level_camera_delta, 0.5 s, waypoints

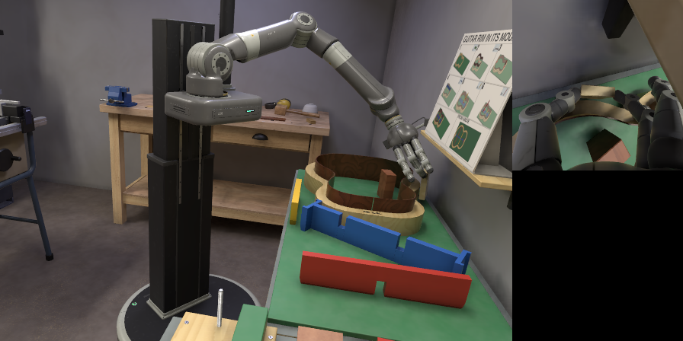R 583 371 1228, 47 74 -48, -51 -22 -83, 56, tips 0 -42 176, 30 95 176, 0 37 178, -30 95 176. Base. Camera 1346, 2 32 95, 100 -7 0

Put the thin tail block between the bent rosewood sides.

R465430512497486473484t500516497i500499500m500476494r500500500 B500500500
